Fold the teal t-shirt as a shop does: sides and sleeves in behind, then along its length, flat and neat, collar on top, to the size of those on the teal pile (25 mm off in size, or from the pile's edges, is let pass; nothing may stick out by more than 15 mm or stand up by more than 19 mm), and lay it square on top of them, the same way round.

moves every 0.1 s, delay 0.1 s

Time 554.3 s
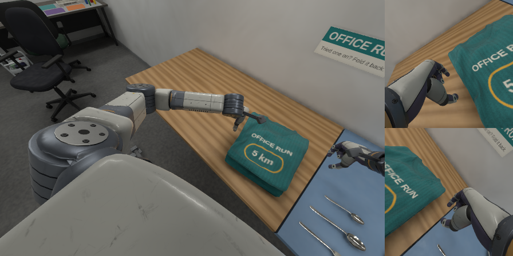C554 R633630308495600502537500593022t515521624i515572625m506543574r490541566l479540560e630548208 L555636360506600495440500420036t515489624i515418625m506457574r491460566l478460560e453587348 E539554

L505493532498500497500
L503495523
hold
L500499501
hold
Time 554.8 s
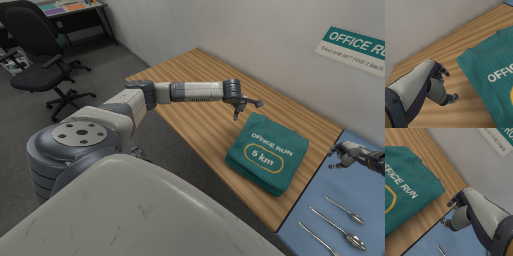C554 R633630308495600502536500593022t515521624i515572625m506543574r490541566l479540560e630548208 L556634371508599493440500420036t515489624i515418625m506457574r490460566l478460560e454585349 E539554

L500500500
L503502501501499500500
L512504502501499501500
L521506503502499503500
L525506503502500503500e530499500
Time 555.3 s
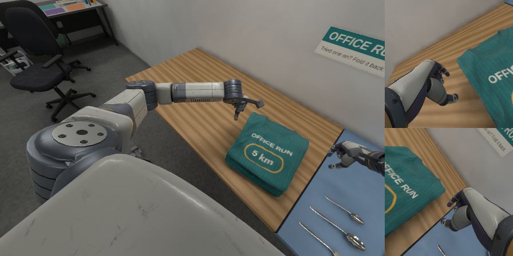C554 R633630308495600502537500593022t515521624i515572625m506543574r490541566l479540560e630548208 L559635371508600495441500419036t515489624i515418625m506457574r491460566l478460560e459586349 E539554

L525506504503500503500
L524505505503499503500
L524506504502499503500
L522507503502499503500
L519509502502500503500
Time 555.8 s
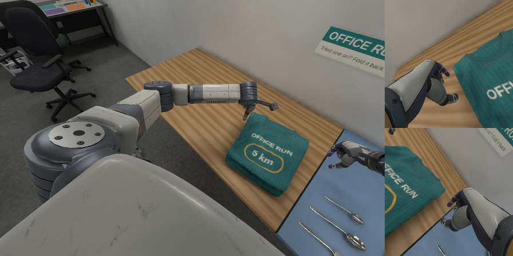C554 R633630308495600502537500593022t515521624i515572625m506543574r490541566l479540560e630548208 L571638373502600498442500419036t515489624i515418625m506457574r491460566l478460560e473586347 E539554

L514510501
L510512500501500500500
L506513499
L504513498
L504512498
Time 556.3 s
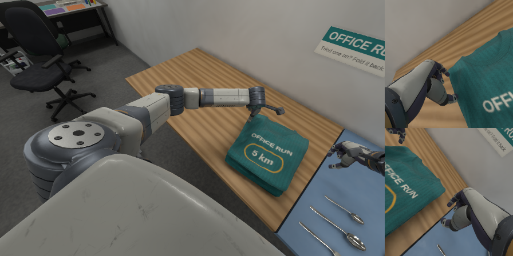C554 R633630308495600502536500593022t515521624i515572625m506543574r490541566l479540560e630548208 L577643374500600500442500419036t515489624i515418625m506457574r491460566l478460560e479588345 E539554

L503512498
L503511498
L503510497
L503509498
L503507498
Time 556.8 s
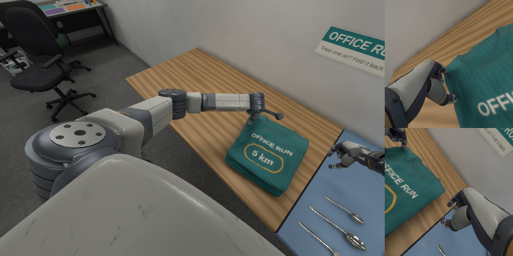C554 R633630308495600502537500593022t515521624i515572625m506543574r490541566l479540560e630548208 L578649372500600500442500419036t515489624i515418625m506457574r491460566l478460560e481590343 E539554

L503505498
L503504497
L504502496
L504501496
L504500497
